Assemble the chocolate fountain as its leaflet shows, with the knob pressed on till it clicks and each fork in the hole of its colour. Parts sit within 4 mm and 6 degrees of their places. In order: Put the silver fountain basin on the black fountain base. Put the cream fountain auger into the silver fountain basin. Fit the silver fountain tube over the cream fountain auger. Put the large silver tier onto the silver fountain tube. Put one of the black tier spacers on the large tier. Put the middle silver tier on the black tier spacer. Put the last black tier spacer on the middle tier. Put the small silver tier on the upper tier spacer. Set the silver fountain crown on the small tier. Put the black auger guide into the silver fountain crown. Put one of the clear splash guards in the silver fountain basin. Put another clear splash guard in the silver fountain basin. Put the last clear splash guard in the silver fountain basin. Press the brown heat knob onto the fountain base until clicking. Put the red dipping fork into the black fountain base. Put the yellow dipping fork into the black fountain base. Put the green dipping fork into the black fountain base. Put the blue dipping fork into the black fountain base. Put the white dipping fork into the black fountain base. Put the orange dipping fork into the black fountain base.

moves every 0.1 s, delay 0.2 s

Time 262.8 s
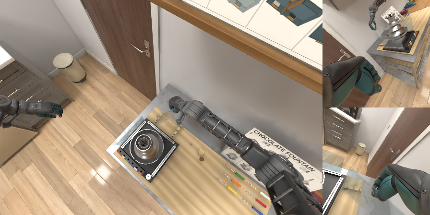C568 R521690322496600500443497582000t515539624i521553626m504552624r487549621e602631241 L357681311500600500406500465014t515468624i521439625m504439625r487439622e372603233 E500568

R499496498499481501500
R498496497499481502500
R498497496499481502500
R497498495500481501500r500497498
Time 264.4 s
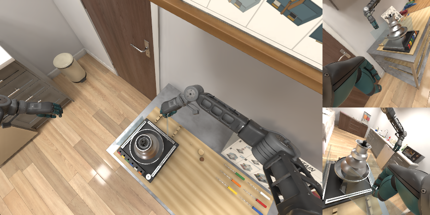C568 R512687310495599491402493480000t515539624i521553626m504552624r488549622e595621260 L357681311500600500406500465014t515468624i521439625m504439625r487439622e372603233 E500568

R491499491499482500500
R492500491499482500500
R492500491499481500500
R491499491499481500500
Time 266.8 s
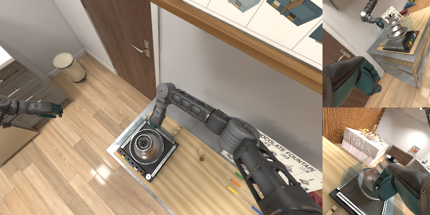C568 R502692299504599486447490416000t515539624i521553626m504552624r488549622e567618270 L357681311500600500406500465014t515468624i521439625m504439625r487439622e372603233 E500568

R501506501
R500505501
R500502500
hold
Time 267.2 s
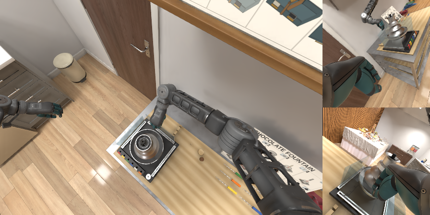C568 R502695299504599486446490416000t515539624i521554626m504552624r488549622e566619270 L357681311500600500406500465014t515468624i521439625m504439625r487439622e372603233 E500568

R501500500
hold
hold
hold
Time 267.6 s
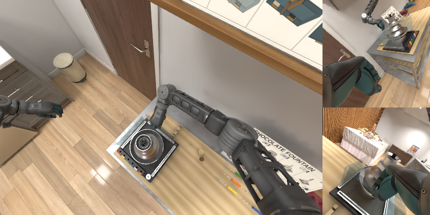C568 R502696299504599486446490416000t515539624i521554626m504552624r488549622e566619269 L357681311500600500406500465014t515468624i521439625m504439625r487439622e372603233 E500568

R501500498
R502501497
R502502496
R501501496
R501501496
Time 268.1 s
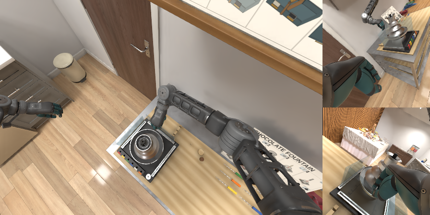C568 R503696298504599486446490416000t515539624i521554626m504552624r488549622e567619269 L357681311500600500406500465014t515468624i521439625m504439625r487439622e372603233 E500568

R501501496
R502501498
R504500500
R505500501
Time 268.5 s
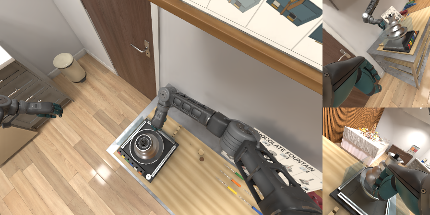C568 R503697296504599486446490416000t515539624i521554626m504552624r488549622e569620268 L357681311500600500406500465014t515468624i521439625m504439625r487439622e372603233 E500568

R504500502t499515495i500489496m501498500
R497500504
R491500506
R488499507
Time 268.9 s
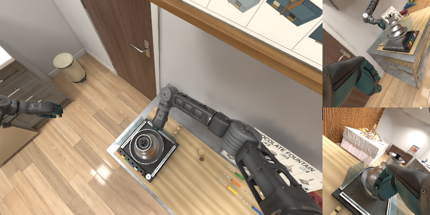C568 R505697297504599486446490416000t515539624i521553626m504552625r488549622e570620268 L357681311500600500406500465014t515468624i521439625m504439625r487439622e372603233 E500568

R490499507t499515494i498491496r500497498
R493499505502500502500
R497500503504500505500
R503502501505500507500i499489496
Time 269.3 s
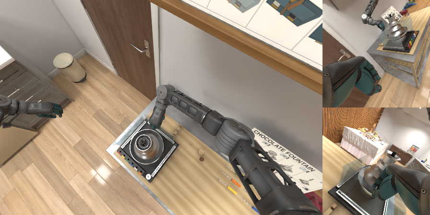C568 R500697300503599487446491416000t515539624i521554626m505552625r487550622e563619269 L357681311500600500406500465014t515468624i521439625m504439625r487439622e372603233 E500568

R504504499505500507500
R505507496505500506500
R504507496504500505500
R504507497
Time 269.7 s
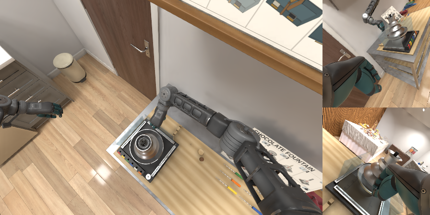C568 R501699300495600493447492415000t515539624i521553626m505552625r487550622e569621268 L357681311500600500406500465014t515468624i521439625m504439625r487439622e372603233 E500568

R504506498500500500500
R504507497498500498500
R504508496497500497500
hold
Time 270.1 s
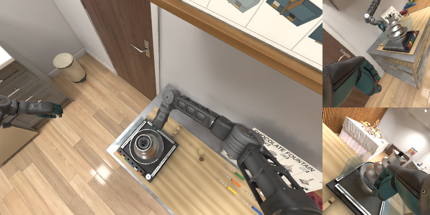C568 R503701298493600495448492415000t515539624i521553626m505552625r487549621e573623266 L357681311500600500406500465014t515468624i521439625m504439625r487439622e372603233 E500568

hold
R500503500
Rr501499499
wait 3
Rt499507497i500495498m500499499r500499500
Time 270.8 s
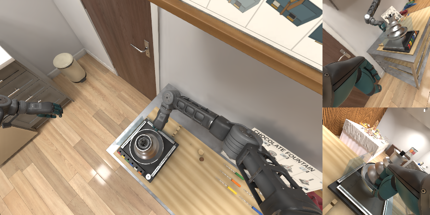C568 R504703298495600493448491415000t515539624i521554626m505552625r488550621e572623266 L357681311500600500406500465014t515468624i521439625m504439625r487439622e372603233 E500568

Rt500499500i500499500m500499500r499500500
Rt500498500i500502500m500502500r500502500
Rt500496500i500504500m500505500r500504500
Rt500494500i500508499m500508500r500510500
Rt500494500m500507500
Rt500498500i500504499r500507501
Ri500501500
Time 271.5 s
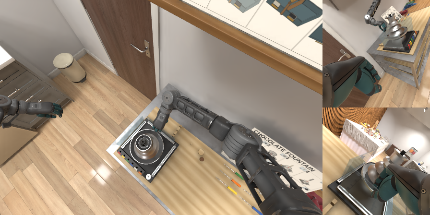C568 R504703298495600493447491415010t515533624i521559625m505558625r487556621e571623266 L357681311500600500406500465014t515468624i521439625m504439625r487439622e372603233 E500568

Ri500499500
hold
hold
R500497500 L504501496499500499500
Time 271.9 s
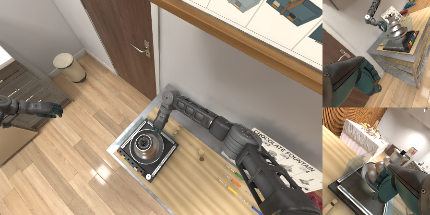C568 R504703298495600493448491415014t515532624i521562625m505561625r487561622e571623266 L357681311500600500406500465014t515468624i521439625m504439625r487439622e372603233 E500568

R501492499 L510501491496500499500
R504489497500501501500 L517501484493500498500
R507488495501502501500e522498498 L524501477490500496500
R512490491502503502500e530499495 L531502470487500495500
